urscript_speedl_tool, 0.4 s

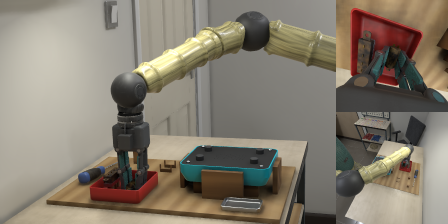R -104 445 1306, 0 100 0, 95 0 -31, 26. Base. Camera 1339, -1 20 98, 100 4 0

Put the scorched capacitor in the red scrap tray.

speedl(in_tool([0.000, 0.001, 0.006, 0.00, 0.00, 0.00]), a=5)
rq_move(254)
set_base([0.000, 0.000, 0.000])
